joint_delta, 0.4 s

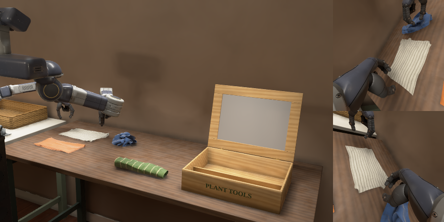R joints 35 71 -86 75 73 -51 2, 596 -87 933, -4 5 -100, 79 62 0, 22, tips 15 29 124, 24 66 125, 6 66 125, -10 40 66, -21 39 59. L joints 48 65 -77 73 76 -59 -19, 594 206 931, -4 -5 -100, -79 61 0, 44, tips 15 -20 124, 24 -79 125, 6 -80 125, -10 -40 66, -21 -39 59. Torso joints 621. Base. Camera -999 -1355 1538, 86 45 -25, 47 -88 2

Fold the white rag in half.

R489483484517468512514503t500498500i500501501m500501500r500500501l500500501 L515476485520486511478483t500493500i500510499m500510500r500500500l500500500
